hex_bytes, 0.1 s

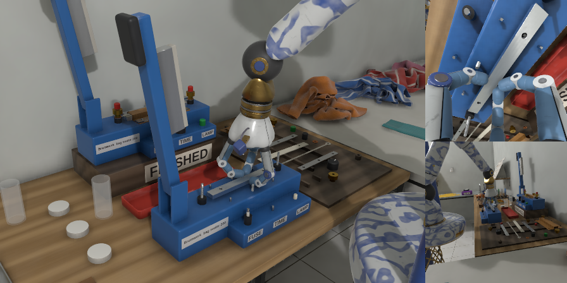R 81 454 770, -6 100 1, -65 -5 76, 13, tips 0 -22 132, 8 8 129, -8 8 130. Base. Camera 528, 1 43 90, 100 -3 0

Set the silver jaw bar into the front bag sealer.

801800810800800800FFF800800800800800800800800800800800800
